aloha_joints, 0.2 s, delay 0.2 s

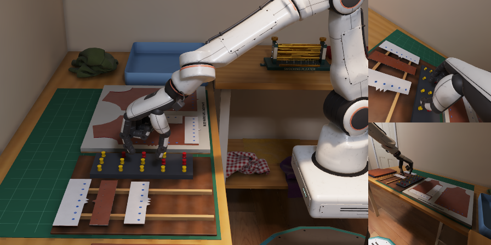R joints -17 9 111 -49 39 50, 647 114 93, 2 -3 -100, 96 -27 2, 35, tips 22 27 176, 22 105 178, 9 62 105, -14 57 94, -30 55 85. Torso joints 347. Base. Camera 547 1293 785, -1 -89 -46, -100 0 1
[-0.294, 0.149, 1.934, -0.854, 0.683, 0.870, 0.25, 0.022, 0.027, 0.176, 0.022, 0.105, 0.178, 0.009, 0.062, 0.105, -0.014, 0.057, 0.094, -0.030, 0.055, 0.085, 0.347, 0.000, 0.000, 0.000]

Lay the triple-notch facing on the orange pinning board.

[-0.358, 0.204, 1.889, -0.669, 0.546, 0.643, 0.26, 0.022, 0.027, 0.176, 0.022, 0.105, 0.178, 0.008, 0.062, 0.105, -0.014, 0.057, 0.093, -0.029, 0.055, 0.084, 0.347, 0.000, 0.000, 0.000]
